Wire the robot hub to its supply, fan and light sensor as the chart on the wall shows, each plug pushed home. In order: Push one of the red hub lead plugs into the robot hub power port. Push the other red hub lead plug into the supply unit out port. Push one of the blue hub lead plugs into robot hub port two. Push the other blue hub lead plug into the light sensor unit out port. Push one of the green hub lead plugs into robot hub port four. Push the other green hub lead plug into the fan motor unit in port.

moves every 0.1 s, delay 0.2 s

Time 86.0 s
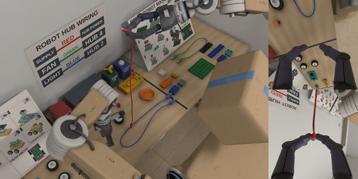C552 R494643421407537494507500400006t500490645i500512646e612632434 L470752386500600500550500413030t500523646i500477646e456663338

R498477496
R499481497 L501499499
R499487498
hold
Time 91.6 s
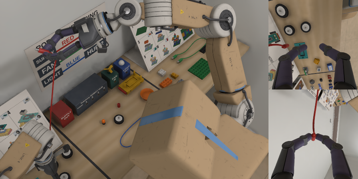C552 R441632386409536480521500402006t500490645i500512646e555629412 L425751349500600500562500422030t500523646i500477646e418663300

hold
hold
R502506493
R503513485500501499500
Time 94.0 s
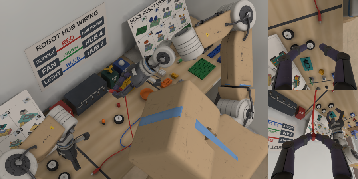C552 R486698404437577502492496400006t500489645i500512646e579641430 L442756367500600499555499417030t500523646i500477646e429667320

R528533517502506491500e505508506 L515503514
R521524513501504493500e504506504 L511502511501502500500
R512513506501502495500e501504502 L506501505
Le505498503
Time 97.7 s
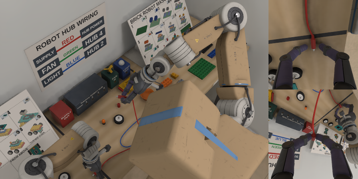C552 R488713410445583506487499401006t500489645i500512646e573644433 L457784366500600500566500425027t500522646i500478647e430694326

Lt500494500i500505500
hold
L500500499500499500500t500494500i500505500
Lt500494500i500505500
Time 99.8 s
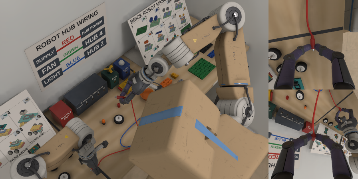C552 R486714410445583506487499401006t500489645i500512646e570644432 L455771368504600505560502420006t500511646i500488646e426683321

R485502495499505501500 L485455500520528489500e471489448
R485503495499505500500 L485457500520527491500e476497451
R485502496499505501500 L485457500521525493500e481497452
R486502496499505501500 L485458500522524494500
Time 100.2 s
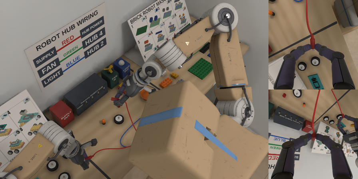C552 R480715409445583509481497402006t500489645i500512646e563643430 L449753369523594525529518406006t500511646i500488646e415677302

R486502496499505501500 L486457501523523496500
R485503496499505501500 L486459501524522497500
R484508499499506502500 L486463501526521498500
R483515502498507502500 L486469502526519499500
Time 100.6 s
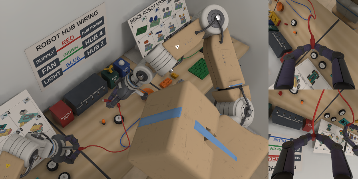C552 R473717407445583511473495404006t500489645i500512646e556643428 L443735370540580544499548412006t500511646i500488646e410677284

R480527507497510502500 L485476503523516500500
R478538512497513503500e469523500 L486484504519513501500
R477546516497515504500e467530501 L486491504518511501500
R476550518496516505500e468538502 L486494504519510501500
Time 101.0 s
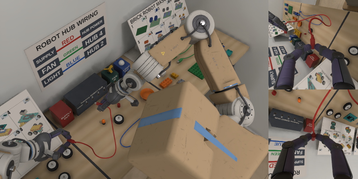C552 R463730411445581517458490410006t500489645i500512646e545650427 L436724372554562557480576438006t500511646i500488646e409680275

R476553519496517505500e470543501 L486496504520510502500
R476553519496516505500e473545499 L487497505520509503500
R478550521497513505500e479545500 L490499506517506502500
R481546524498509504500e485543501 L493502506512504501500
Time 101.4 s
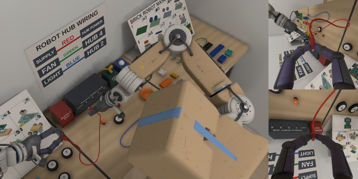C552 R454750418445580524441483421006t500489645i500512646e532666427 L431723374560548564471588461006t500511646i500488646e408685272

R486539524499505503500e491535501 L497505505506502501500
R490535522 L500508505
R495530516 L503508505
R499525510 L503507504
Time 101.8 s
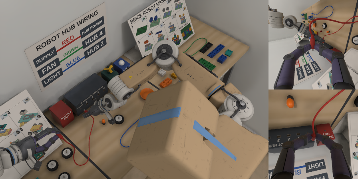C552 R446768428445578528435480427006t500489645i500512646e528681427 L428725376562541566469591473006t500511646i500488646e408688274

R500518505 L502504503
R501514503 L502503502
R502507501
hold
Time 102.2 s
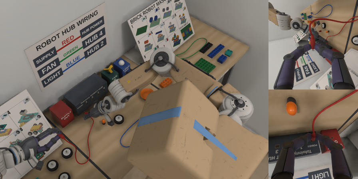C552 R446778431444578528435480427006t500489645i500512646e527688427 L429728378562541567469591472006t500511646i500488646e408690275

hold
hold
hold
R502499501 L503498501
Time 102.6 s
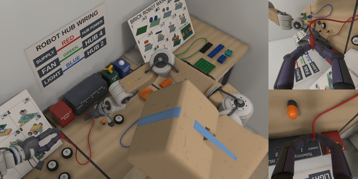C552 R446778431444578528435480427006t500489645i500512646e527688428 L429728378562541567469591472006t500511646i500488646e408690275

hold
R502498501
hold
hold
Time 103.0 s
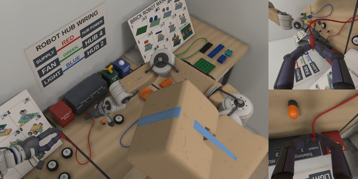C552 R446778432444578528435480427006t500489645i500512646e527689428 L429728378562541567469591472006t500511646i500488646e408690276

hold
R499498502
R497498504
R495498506
R493498507
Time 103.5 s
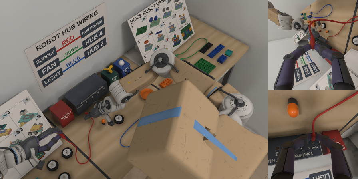C552 R445778433444578528435479427006t500489645i500512646e527689427 L429728378562541567469591472006t500511646i500488646e408690276

R493498507
R495498506
R497498505
R497498504
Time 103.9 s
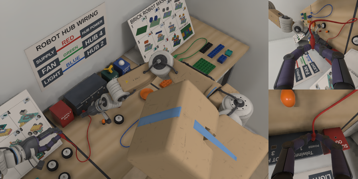C552 R442777435444578528435479427006t500489645i500512646e526690426 L429728378562541567469591472006t500511646i500488646e408690276

R498498503
R498498503
hold
hold
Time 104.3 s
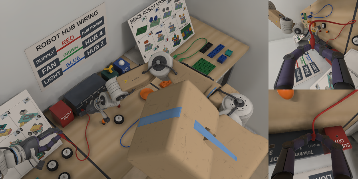C552 R441777437444578528435480427006t500489645i500512646e525690426 L429728378562541567469591472006t500511646i500488646e408690276

hold
R498498503
R497498504
R497497505
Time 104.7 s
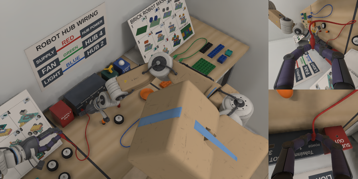C552 R440778437444578527435480427006t500489645i500512646e525691425 L429728378562541567469591472006t500511646i500488646e408690276

R496497506
R496497506
R496497506
R496497506
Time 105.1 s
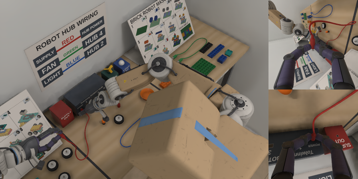C552 R440777437445579527435480427005t500489645i500511646e525691425 L429728378562541567469591472006t500511646i500488646e408690276

hold
hold
R500498502
R502498500
R503498499
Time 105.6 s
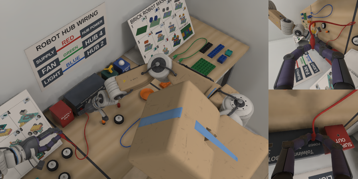C552 R439777438444579527435480427005t500489645i500511646e525691425 L429728378562541567469591472006t500511646i500488646e408690276

R504498499
hold
hold
R503498498
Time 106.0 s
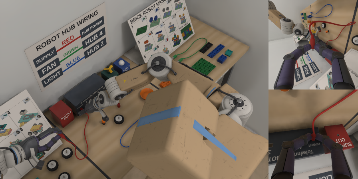C552 R439777438444578528435479427006t500489645i500512646e525691426 L429728378562541567469591472006t500511646i500488646e408690276

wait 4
R502498500
hold
hold
hold
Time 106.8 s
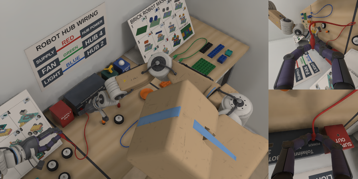C552 R439777438444578528435479427006t500489645i500511646e525691425 L429728378562541567469591472006t500511646i500488646e408690275

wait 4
Rt500516493i500473486
R502498499t500505498i500492497
R503498498t500499500i500501500
Rt500497500i500503500
Rt500495500i500505500
Rt500488500i500512500
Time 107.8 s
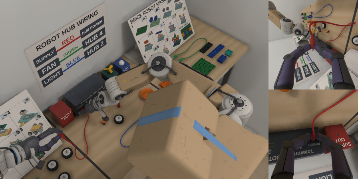C552 R440777437444578528435479427010t500487646i500514647e525691426 L429728378562541567469591472006t500511646i500488646e408690276

Ri500510500
Rt500493500i500507500
hold
hold
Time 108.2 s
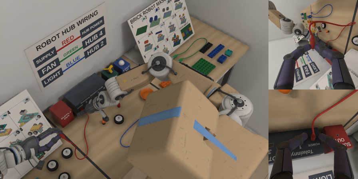C552 R440777437444578528435479427031t500476646i500524647e525691426 L429728378562541567469591472006t500511646i500488646e408690276

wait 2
R503497500
R505491499
R507485498 L503499501
R508483495 L505501503
R509483490499500500500 L508504506
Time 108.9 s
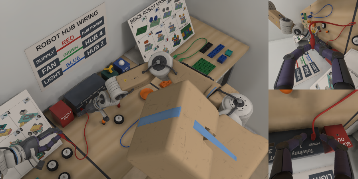C552 R441774437444578528435480427032t500476646i500524647e526688427 L429728378562541567469591472006t500511646i500488646e408690276

R510482482499500501500 L511508512
R511479474498501503500 L514512516
R514471468497501505500e505481503 L516513517
R518462463496502506500e507474502 L515512517501500501500
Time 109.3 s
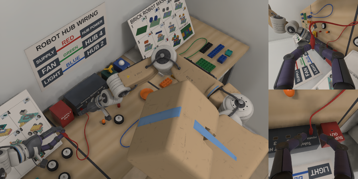C552 R444768431443577527435478427032t500476646i500524647e529683429 L432731382562541566469591472006t500511646i500488646e408692280

R521457461496502506500 L515512516
R521454460496501505500 L515512516
R521455461496501504500 L515512516
R520456461496502505500e499467486 L514512516501500501500
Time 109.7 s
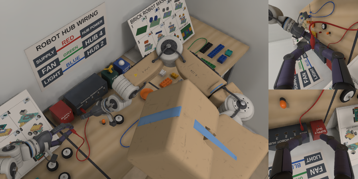C552 R451752416437573525436469430032t500476646i500524647e532671429 L438737389563541566469591473006t500511646i500488646e410696287

R517461464496502505500 L513511514
R513469469497501504500 L511509512
R505484479498501502500 L508505509
R497498488 L506503505
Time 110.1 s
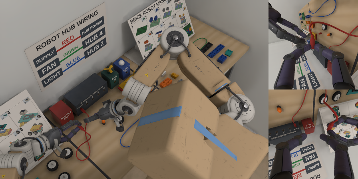C552 R458734399431569522438459433032t500476646i500524647e531659423 L444743396563541566468591474006t500511646i500488646e412699293

R492507495
R492510499
R496506500
hold
